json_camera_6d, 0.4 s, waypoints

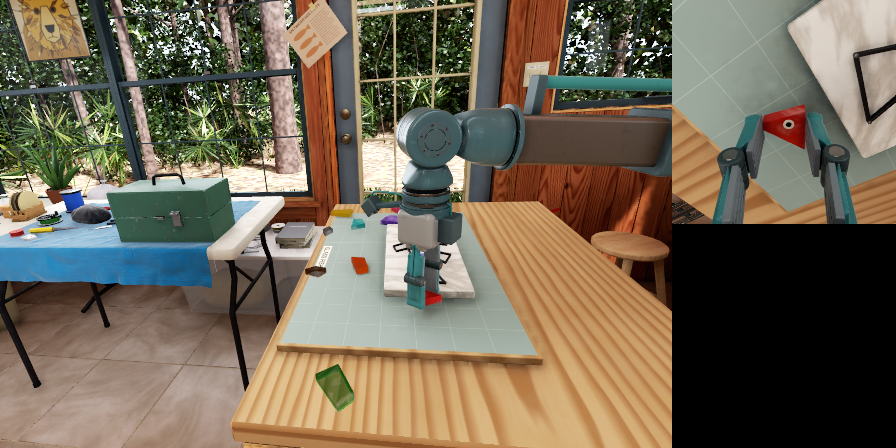R 131 100 542, 6 93 35, 64 -31 71, 33. Base. Camera 346, -6 -93 -36
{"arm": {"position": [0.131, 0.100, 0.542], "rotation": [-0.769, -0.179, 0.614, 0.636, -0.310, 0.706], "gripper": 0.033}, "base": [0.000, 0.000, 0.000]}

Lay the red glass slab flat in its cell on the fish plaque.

{"arm": {"position": [0.141, 0.053, 0.587], "rotation": [-0.394, -0.301, 0.868, 0.917, -0.193, 0.349], "gripper": 0.026}, "base": [0.000, 0.000, 0.000]}
